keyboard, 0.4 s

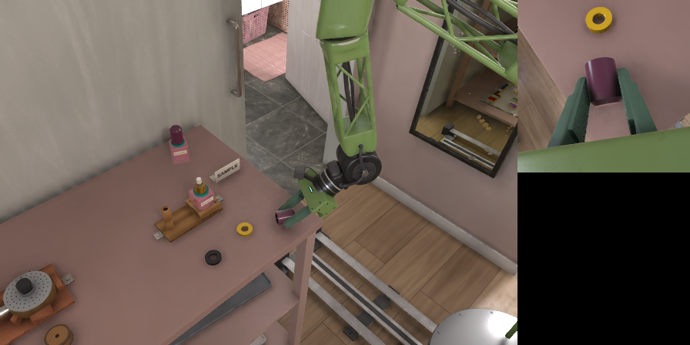R 59 814 680, -70 70 -14, -26 -6 96, 34. Base. Camera 1689, 0 69 72, 100 0 0

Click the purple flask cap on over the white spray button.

> a25 r43 w6 i21 q21 j5 x34
